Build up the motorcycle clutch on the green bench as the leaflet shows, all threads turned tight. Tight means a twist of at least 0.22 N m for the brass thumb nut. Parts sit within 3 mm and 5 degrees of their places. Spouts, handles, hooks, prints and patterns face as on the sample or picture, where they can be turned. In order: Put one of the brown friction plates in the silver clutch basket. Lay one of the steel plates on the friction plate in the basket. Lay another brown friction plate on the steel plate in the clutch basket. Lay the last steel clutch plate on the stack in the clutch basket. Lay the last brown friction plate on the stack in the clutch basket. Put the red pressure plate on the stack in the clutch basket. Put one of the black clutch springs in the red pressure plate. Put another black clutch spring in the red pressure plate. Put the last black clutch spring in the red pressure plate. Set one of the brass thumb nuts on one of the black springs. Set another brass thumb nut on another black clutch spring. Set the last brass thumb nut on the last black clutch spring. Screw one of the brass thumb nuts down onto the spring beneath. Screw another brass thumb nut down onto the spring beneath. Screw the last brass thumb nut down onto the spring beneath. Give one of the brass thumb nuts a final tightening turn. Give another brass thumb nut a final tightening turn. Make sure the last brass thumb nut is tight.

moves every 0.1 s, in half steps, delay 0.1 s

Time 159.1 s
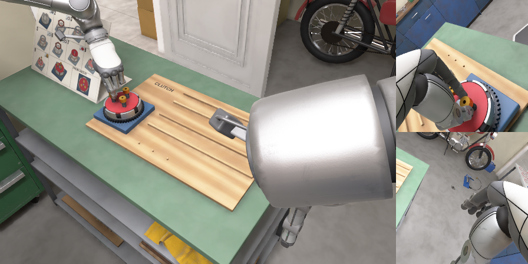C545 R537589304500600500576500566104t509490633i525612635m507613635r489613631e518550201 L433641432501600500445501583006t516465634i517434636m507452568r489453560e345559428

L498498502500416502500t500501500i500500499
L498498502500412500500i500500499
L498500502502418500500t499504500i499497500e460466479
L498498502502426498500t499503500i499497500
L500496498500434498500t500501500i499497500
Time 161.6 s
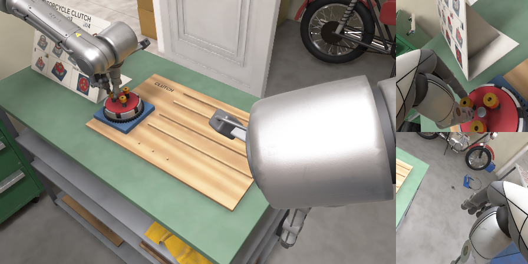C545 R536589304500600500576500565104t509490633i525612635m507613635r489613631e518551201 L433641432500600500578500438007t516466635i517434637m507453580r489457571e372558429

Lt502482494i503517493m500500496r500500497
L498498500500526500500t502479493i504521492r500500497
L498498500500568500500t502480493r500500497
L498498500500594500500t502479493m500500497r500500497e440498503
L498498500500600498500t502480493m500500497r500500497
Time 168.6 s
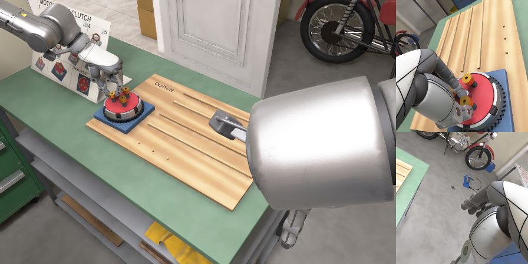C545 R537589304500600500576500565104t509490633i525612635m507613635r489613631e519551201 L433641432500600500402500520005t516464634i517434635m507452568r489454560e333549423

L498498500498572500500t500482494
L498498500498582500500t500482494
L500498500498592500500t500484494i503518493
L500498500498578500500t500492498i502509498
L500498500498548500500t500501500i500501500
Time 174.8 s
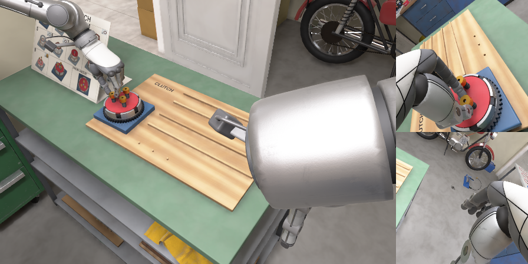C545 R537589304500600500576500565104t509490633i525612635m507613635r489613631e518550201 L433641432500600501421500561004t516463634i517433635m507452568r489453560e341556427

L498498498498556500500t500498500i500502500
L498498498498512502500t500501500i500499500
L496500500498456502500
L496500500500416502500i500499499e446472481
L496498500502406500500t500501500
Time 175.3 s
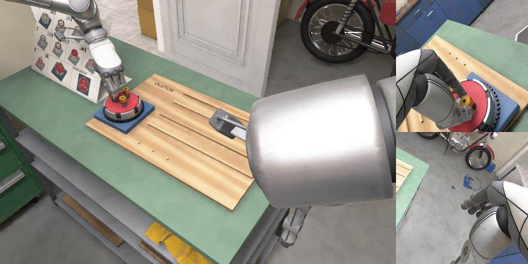C545 R537589304500600500576500566104t509490633i525612635m507613635r489613631e518550201 L432642432499600500428500569007t516465634i516431636m507452568r489453560e339556426

L498498502502412498500t500503500i500498500e458462477
L500498500500424498500
L500498498500436498500
L500498496500444498500t500501500m500500501e480494492
L498498496500444498500t500502500m500499504r500502505
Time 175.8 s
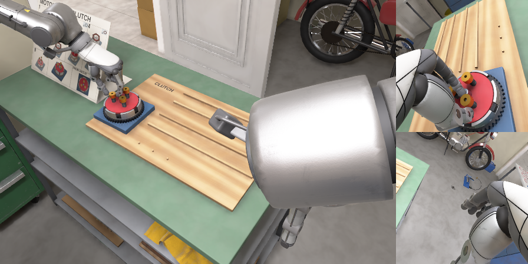C545 R537589304500600500576500565104t509490633i525612635m507613635r489613631e519551201 L432642433498600500400498505011t516467634i517429636m507452568r489453560e331549422

L498498494500436498500m500501504r500503507
L498498498502428498500m500501508r500503507
L500498500502420498500t500501501m500501505r500501506
L502498500502408498500m500499504e534520519
L502498498502400498500m500500502r500500503
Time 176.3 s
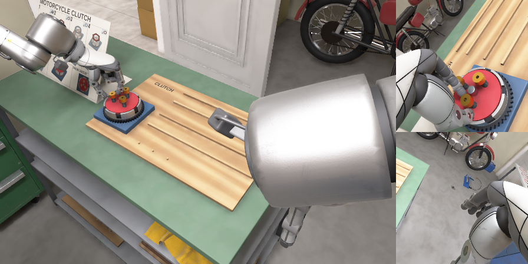C545 R536589304500600500576500565104t509490633i525612635m507613635r489613631e519551201 L432641432499600499418499443013t515469634i517428636m507453576r489457569e330556424

L502498498502398498500m500500502
L500498498500398500500m500500502e598506526
L498498498500396502500m500500502
L498498498502398504500m500500502e614498516
L500500496500398504500
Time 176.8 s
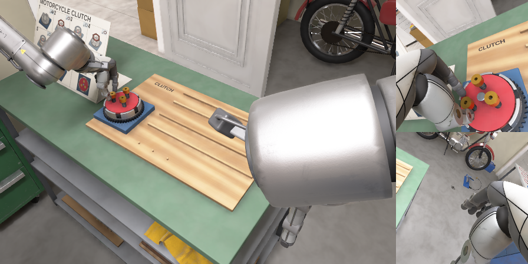C545 R537589304500600500576500565104t509490633i525612635m507613635r489613631e519550201 L432641432501600499500499400013t515469635i517428636m507453579r489457571e353558429

L500496496500396504500m500500501
L498498496500396504500e590502500
L500498496500416504500t501496500i500504500
L500498498500452504500t501494500i500506500
L498498498498480502500t501494500i500506500
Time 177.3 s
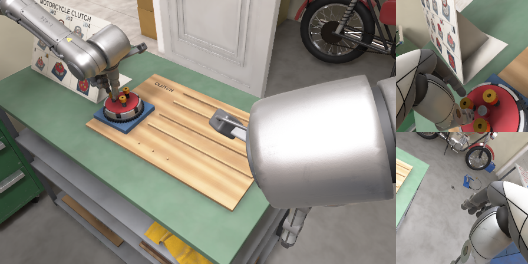C545 R537589304500600500576500565104t509490633i525612635m507613635r489613631e518550201 L432641432500600500575500434011t515468635i517430636m507453580r489457571e371559430

Lt500499500i500506500
Lt500500499i501506500
Lt501491498i501507498
Lt502482495i502513495m500500497r500500497
L500498500500520500500t502480494i502514494
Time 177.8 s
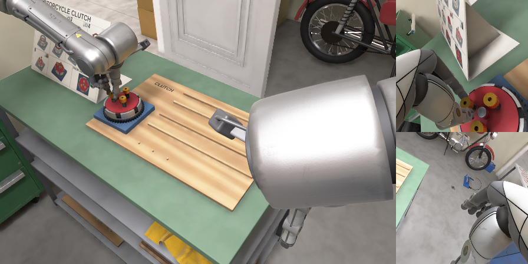C545 R537589304500600500576500565104t509490633i525612635m507613635r489613631e518550201 L432641432500600500578500437007t516467635i517436636m507453580r489457571e372559429

L498498500500560500500t501487497i501508497m500500496r500500497
L496498500500588498500t501488497i501510497m500500497r500500497e442496501
L496498502500600498500t501486496i502512496m500500497r500500497
L496498502500602498500t502484495i503514495m500500497r500500497
L498500500500602498500t502481494i503516494m500500497r500499497e404498492
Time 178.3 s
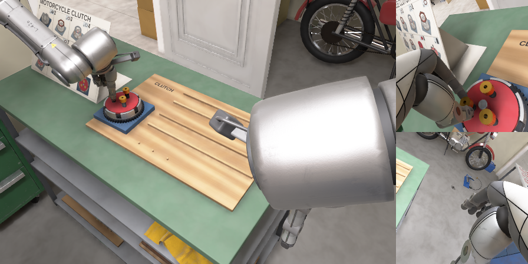C545 R537589304500600500576500565104t509490633i525612635m507613635r489613631e518551201 L433641432499600499523500403005t516466635i517436636m507452575r489457566e356559430

L498500500500602498500t502479493i503517494m500500497r500499497
L498498500500604498500t502478492i502519493m500500497r500499497
L496498500500604498500t503478492m500500497r500499497
L496498500498602498500t502479492i503520492m500500497e425484473
L496498502498600498500t502480493m500499497r500499499
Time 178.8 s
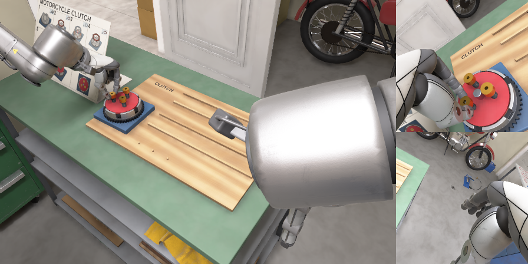C545 R536589304500600500576500565104t509490633i525612635m507613635r489613631e518551201 L433641432498600500434499425004t516464634i517435636m507452570r489455561e332557424

L496498500498594498500t502480493r500498499
L496498500498584498500t502480493
L498498500498572496500t502481494e516458494
L498498502498560498500t502481494
L498498504500552500500t502481494e532474505
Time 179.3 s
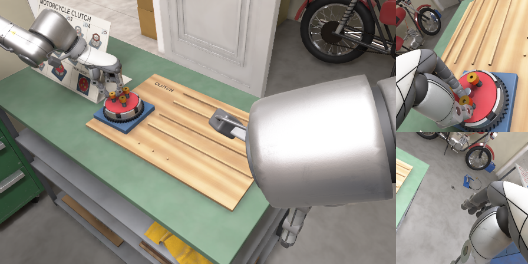C545 R536589304500600500576500565104t509490633i525612635m507613635r489613631e519551201 L433642432500600500400500493004t516463634i517434636m507451568r489453560e331548422

L498498502500552500500t502481494e522508510
L496500502500560500500t502481493e518534516
L498498500498568500500t501482494e522546520
L498498500498574502500t501482494
L498498498498586500500t501483494
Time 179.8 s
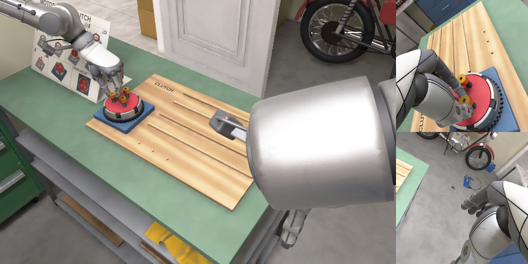C545 R537589304500600500576500565104t509490633i525612635m507613635r489613631e518550201 L433642432500600500412500547004t516462634i516433636m507451567r489453560e337555425

L498498498498588500500t501489496i503515495
L498498498498562500500t500497499i500504499
L498498498498518502500t500501500i500499500
L496498500500460502500e478482492
L496498500500418502500i500499500
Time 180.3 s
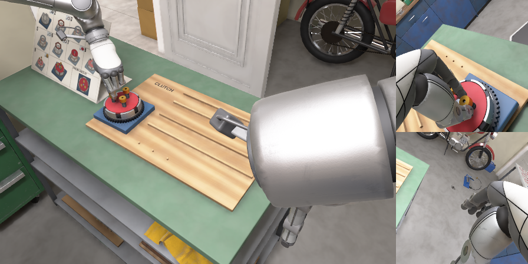C545 R537589304500600500576500565104t509490633i525612635m507613635r489613631e518550201 L433642432500600500441500581007t516464634i516432636m507451567r489453560e343558428

L496498500502410500500t500501500
L498498502502416498500t500503500i500498500e458466479
L500498502500426498500t499505500i499497499m500501505r500502504
L500498500500434498500t499505500m500501504r500503507
L500498496500442498500i500499499m499501508r500503508
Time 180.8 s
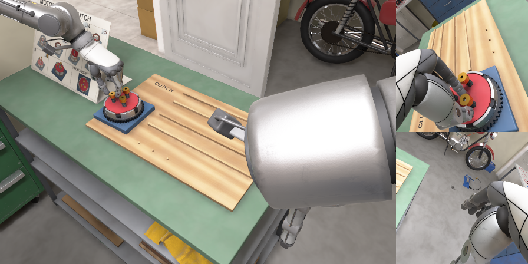C545 R537589304500600500576500565104t509490633i525612635m507613635r489613631e519550201 L432642433498600500402498519011t516467634i516428636m507452570r489454562e332550423

L500496492500444498500i501501500r500501506e480510496
L500498494502436498500i500502500r500501504e482522500
L500498496502428498500i500502500m500499503r500500503
L500498498502422496500m500500502
L500498498502412498500m500500502
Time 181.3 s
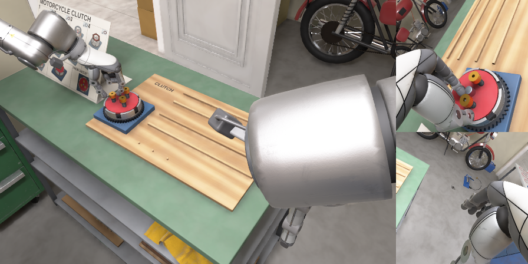C545 R536589304500600500576500565104t509490633i525612635m507613635r489613631e518550201 L432641432498600499408498460013t515470634i516428635m507452577r489457571e328556423

L500498498500402498500m500500502e550518523
L500498498500396498500m500500502
L500498498502396500500m500500502e593508528
L500498498502398502500
L502496498500398504500m500500501
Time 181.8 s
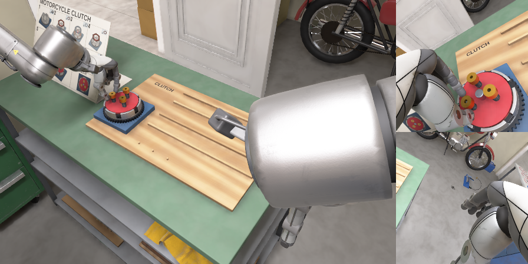C545 R536589304500600500576500565104t509490633i525612635m507613635r489613631e519550201 L432642432501600499477500403013t515470634i516428635m507453579r489456571e346559429

L500498496500396504500e612500512
L500498496500398504500
L500498496500398504500
L498498496500408504500t500498500i500502500e576502497
L498498496500442504500t501495500i500505500
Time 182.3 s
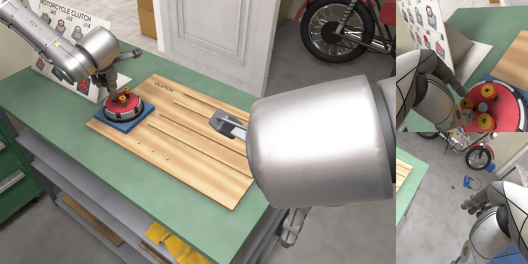C545 R537589304500600500576500565104t509490633i525612635m507613635r489613631e518550201 L432641432501600500565499424013t515470634i516428635m507453580r489456571e369560430

L500498496498476502500
Lt500500499i500505500
Lt500501500i501505500
Li501505500
Lt500499500i500502499
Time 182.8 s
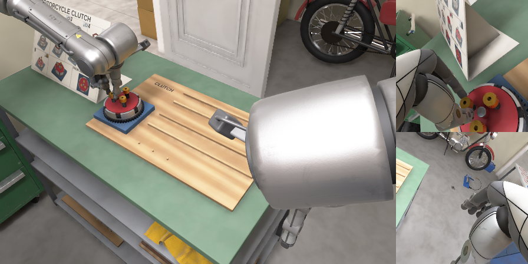C545 R536589304500600500576500565104t509490633i525612635m507613635r489613631e518550201 L432641432500600500578500437009t515469634i517435636m507453580r489456571e372560430

L498498498500512500500t501491498i501508497m500500498r500500499
L498498500500550500500t501487496i502512495m500500496r500500497
L498498500500586500500t500493498i501508498
L496498500500600498500t500493498i501508497m500500497r500500497
L498498500500602498500t500491498i501510497m500500497r500500497e416496496
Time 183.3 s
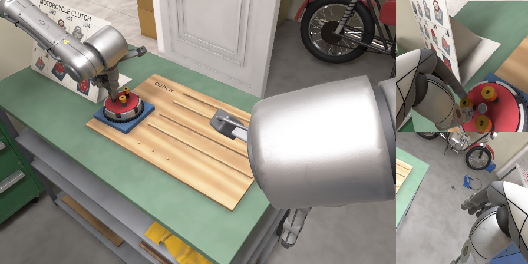C545 R537589304500600500576500565104t509490633i525612635m507613635r489613631e518550201 L432641432499600499544500410006t516467634i517436635m507453577r489456568e361560430

L498498500500602498500t501489497i502512496m500500497r500500497
L498498498500602498500t501487497i502513496m500500497r500500497
L496498500500602498500t501486496i503515495m500500497r500499497e398494480
L496498500498602498500t501486495i503516494m500500497r500499497
L496500500498602498500t501486496m500500497r500499497
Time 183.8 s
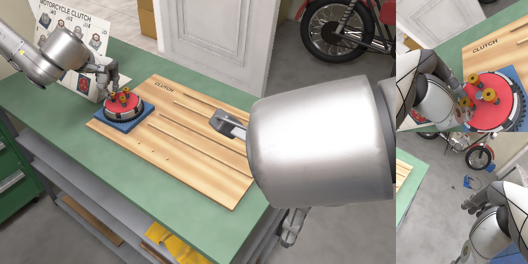C545 R536589304500600500576500565104t509490633i525612635m507613635r489613631e518550201 L433641432499600500453499412005t516466634i517436635m507452572r489456564e336558426

L496500500498600498500t500486496m500500497
L496498500498594498500t500487496m500499497r500499498
L496498500496586498500t500487496e490468488
L496498500498574498500t500488496r500498499
L496498502498562498500t500489497e530458499
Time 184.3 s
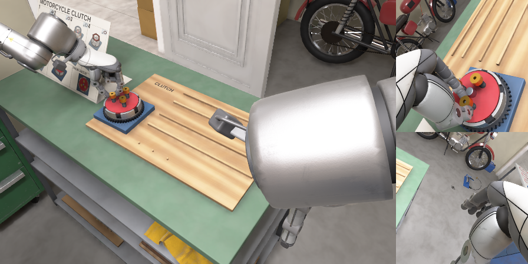C545 R537589304500600500576500565104t509490633i525612635m507613635r489613631e518550201 L433642432499600500402499479005t516464633i517435635m507451568r489454561e329552422

L496500502498554498500t500489496
L496498502500554500500t500489497e528488507
L496498502500560502500t500489497e520524514
L496500500498566502500t500489497
L498500498496572500500t500490497
